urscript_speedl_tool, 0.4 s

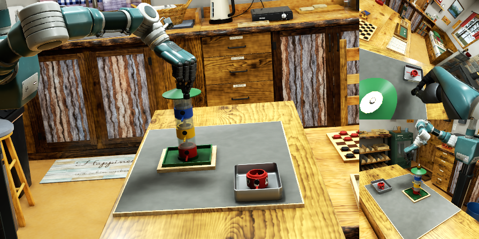R -22 380 1503, 0 100 0, 86 0 -51, 0, tips 14 45 123, 17 51 125, 6 45 65, -10 42 58, -21 42 53. Base. Camera 644, -3 30 95, 99 10 0

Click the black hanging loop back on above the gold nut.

speedl(in_tool([0.143, -0.106, -0.132, 0.01, 0.01, -0.28]), a=5)
rq_move(255)
set_thumb([0.000, 0.003, -0.001])
set_index([0.002, -0.005, -0.003])
set_middle([0.000, 0.000, -0.004])
set_ring([-0.001, 0.002, -0.003])
set_little([-0.001, 0.000, -0.002])
set_base([0.000, 0.000, 0.000])
